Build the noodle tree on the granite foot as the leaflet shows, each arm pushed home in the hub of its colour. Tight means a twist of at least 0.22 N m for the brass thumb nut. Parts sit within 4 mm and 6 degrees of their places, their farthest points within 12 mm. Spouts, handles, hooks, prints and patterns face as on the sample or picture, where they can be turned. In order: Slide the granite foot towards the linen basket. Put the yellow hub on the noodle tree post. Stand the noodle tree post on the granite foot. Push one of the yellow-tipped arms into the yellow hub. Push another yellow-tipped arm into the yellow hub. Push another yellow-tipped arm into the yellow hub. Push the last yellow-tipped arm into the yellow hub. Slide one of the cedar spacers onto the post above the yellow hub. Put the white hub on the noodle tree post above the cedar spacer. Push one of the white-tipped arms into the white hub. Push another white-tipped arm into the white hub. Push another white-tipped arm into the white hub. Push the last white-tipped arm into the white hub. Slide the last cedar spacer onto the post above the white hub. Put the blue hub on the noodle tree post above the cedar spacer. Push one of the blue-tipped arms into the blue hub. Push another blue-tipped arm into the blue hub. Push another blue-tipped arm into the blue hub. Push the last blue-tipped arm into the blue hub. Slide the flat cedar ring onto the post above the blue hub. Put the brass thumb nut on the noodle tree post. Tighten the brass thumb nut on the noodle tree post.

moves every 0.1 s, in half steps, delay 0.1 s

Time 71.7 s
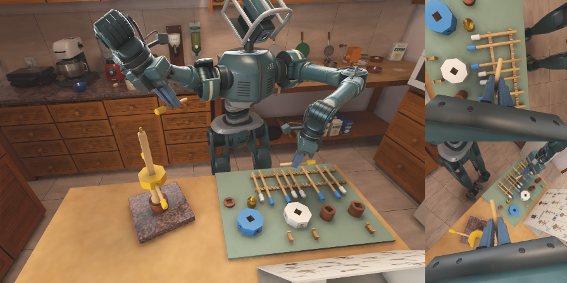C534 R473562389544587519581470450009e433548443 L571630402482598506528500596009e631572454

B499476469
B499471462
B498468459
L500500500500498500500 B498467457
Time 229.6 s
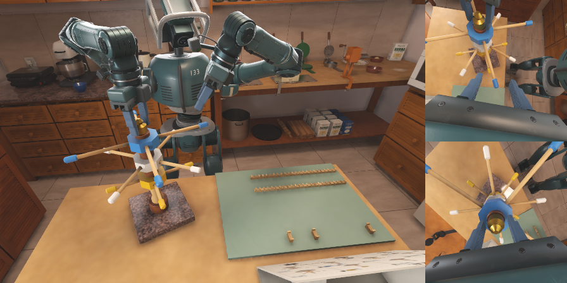C534 R451575381502600499506501600048e398526436 L491566398451587502504500600058e565551444

R499502499500382500500
R500500500500382500500
R500498500500382500500
R500500500500382500500
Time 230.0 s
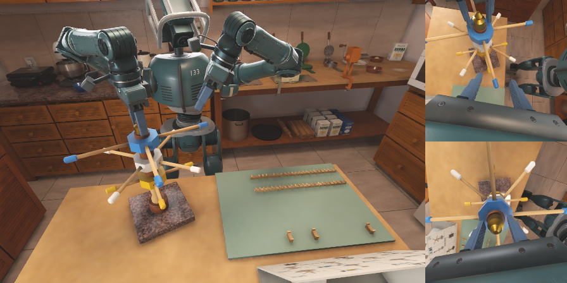C534 R450575381502600501429501570048e396532432 L491566398451587502504500600058e565551444

R500502500500382500500
R500500500500382500500e498514490
R500500500500382500500
R500500500500382500500
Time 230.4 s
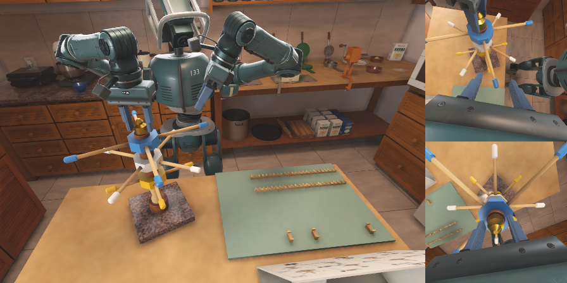C534 R450575381500600501400500492048e396535429 L491566398451587502504500600058e565551444

R500500500499382499500
R499500499499384499500
R500500500500382500500
R503502500500382500500e501510493
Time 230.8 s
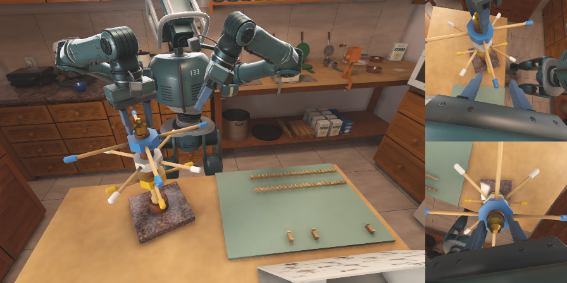C534 R450575381499600500432500427048e395538427 L491566398451587502504500600058e566551444

R503500500500382500500
R500500500500382500500
R500500500500384500500
R500500500500382500500
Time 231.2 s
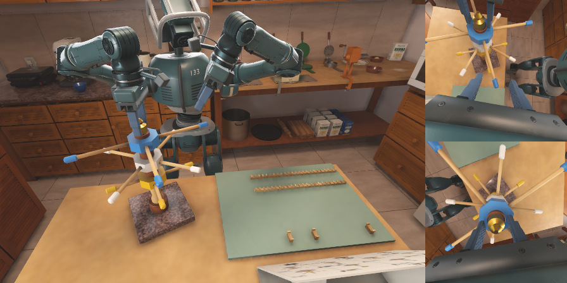C534 R451575381499600499511499401048e394541425 L491566398451587502504500600058e566551444

R500500500500386500500
R500500500500408500500e493504502
R500500500500438500460e495490509
R500500500500466500460
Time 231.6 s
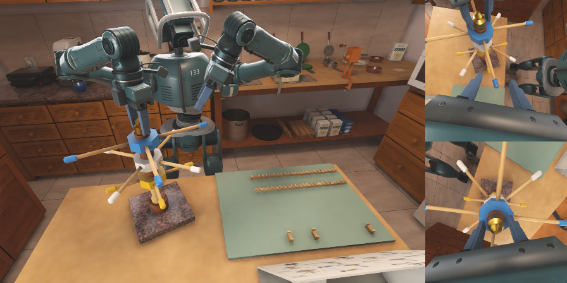C534 R451575381499600498574499433048e394544424 L491566398451587502504500600058e566551444

R500500500500488500460
R500500500500498500463
hold
hold
R500500500500506500500
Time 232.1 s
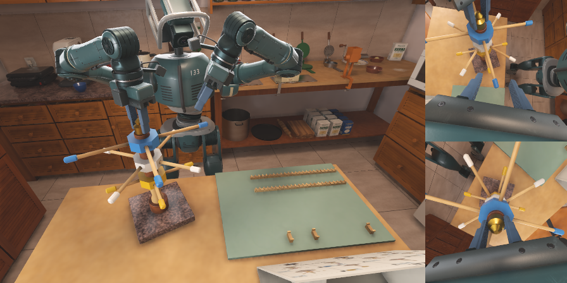C534 R451575381499600498580499441034e393543425 L491566398451587502504500600058e566551444

R500500500500530500500
R500500500500558500500e502488507
R500500500500586500500
R500500500500606500500
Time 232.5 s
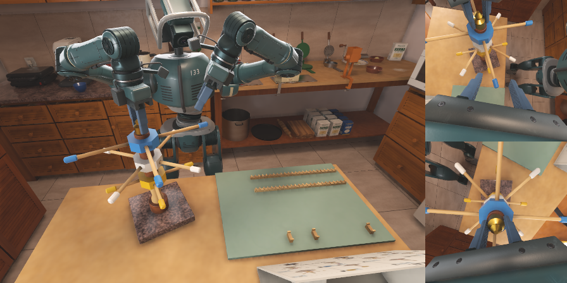C534 R451575381499600498561499420034e394542425 L491566398451587502504500600058e566551444

R500500500500616500500
R500500500500618500500e506482511
R500500500500618500500
R500500500501618501500
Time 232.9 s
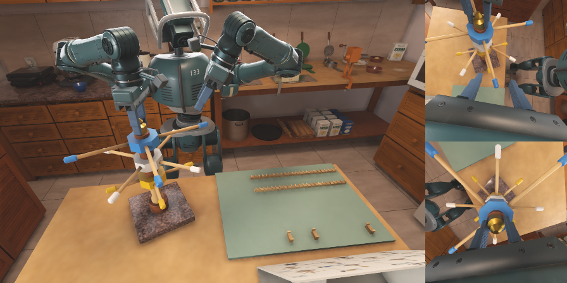C534 R451575381499600499482499402034e395539427 L491566398451587502504500600058e565551444

R500500500501618501500
R499500501500618500500e505478512
R499500501500618500500
R499500501500618500500
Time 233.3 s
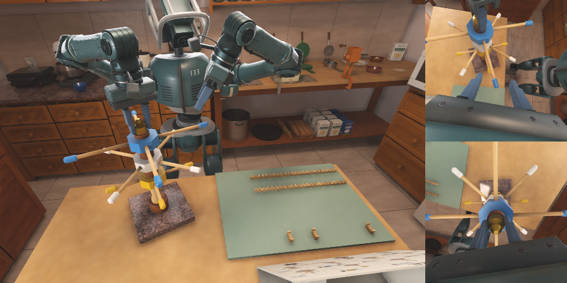C534 R450575381499600500414500449034e396535429 L491566398451587502504500600058e565551444

R500500500501616501500
R500500500501618501500
R500500500500618500500
R500500500500618500500e508476518
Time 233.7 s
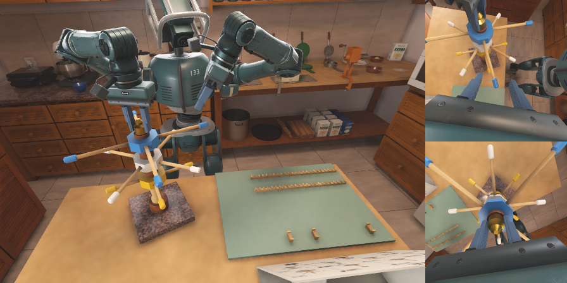C534 R450576381501600501405500532034e397532431 L491566398451587502504500600058e565551444

R500500500500616500500
R500500500500616500500
R500500500500618500500e505488510
R500500500501618501500
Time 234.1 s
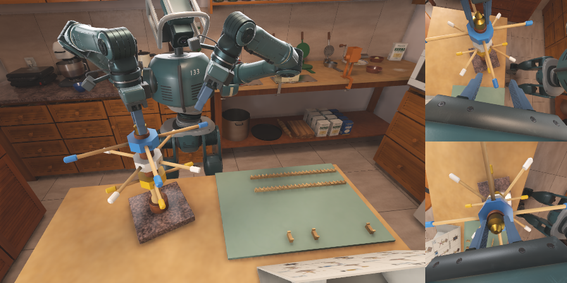C534 R450576381502600500461501592034e398527435 L491566398451587502504500600058e566551444

R500500500501620501500
R499500501500612500500
R500500503500592500500
R500500500500564500500
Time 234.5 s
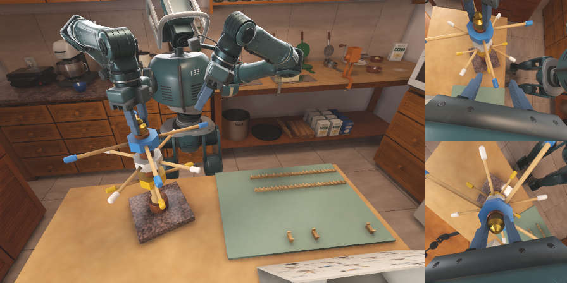C534 R450576381502600498541501591034e400524438 L491566398451587502504500600058e566551444

R500500500503534500500
hold
hold
R500500500500500500500
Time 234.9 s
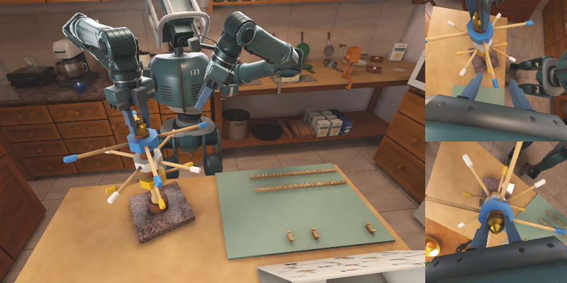C534 R450576381502600498560500580034e402522439 L491566398451587502504500600058e566551444

hold
R500500500500500500514
hold
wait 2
R500500500500484500500
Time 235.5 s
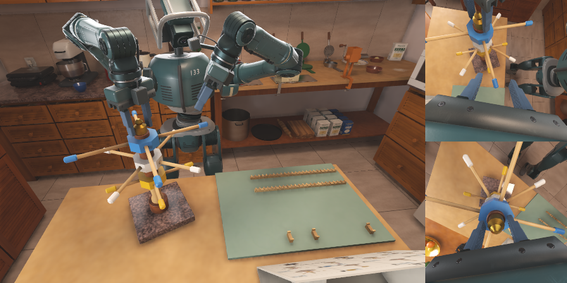C534 R450576381502600498560500580048e402522439 L491566398451587502504500600058e566551444

R500500500500458500500
R500500500500428500500
R500500500500402500500
R500500500500388500500
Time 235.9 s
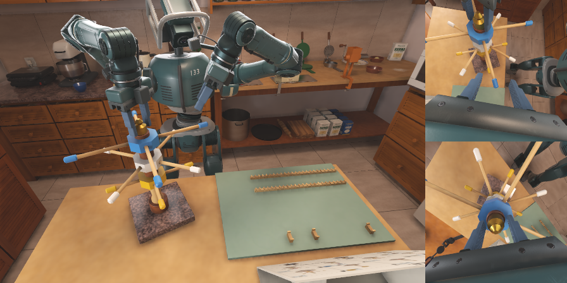C534 R451576381502600499534501594048e400524438 L491566398451587502504500600058e566551444

R500500500500384500500
R500500500500382500500
R500500500500382500500e494518486
R499500499500384500500
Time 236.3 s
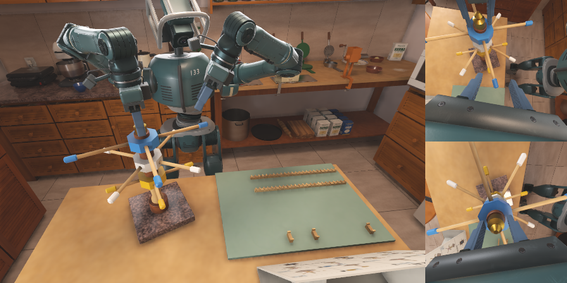C534 R451576381502600500454500589048e397529433 L491566398451587502504500600058e566551444

R500500500500382500500
R500500500500382500500
R500500500499382499500
R500500500500382500500
